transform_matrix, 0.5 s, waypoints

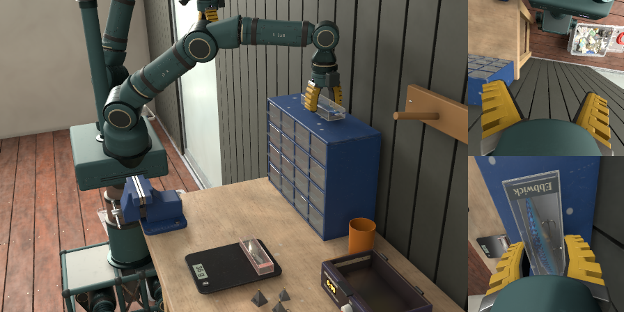R 574 -539 338, 0 0 -100, 100 0 0, 49. L 387 -72 490, 0 0 -100, 0 100 0, 87. Camera -93 -1749 823, 28 86 -42, 94 -33 -4
right matrix: -0.001 1.000 -0.002 0.574 1.000 0.001 0.001 -0.539 0.001 -0.002 -1.000 0.338; gripper: 0.049
left matrix: -1.000 0.000 0.000 0.387 0.000 1.000 0.000 -0.072 0.000 0.000 -1.000 0.490; gripper: 0.087

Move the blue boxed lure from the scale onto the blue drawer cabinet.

right matrix: -0.009 1.000 -0.003 0.572 1.000 0.009 0.002 -0.540 0.002 -0.003 -1.000 0.317; gripper: 0.075
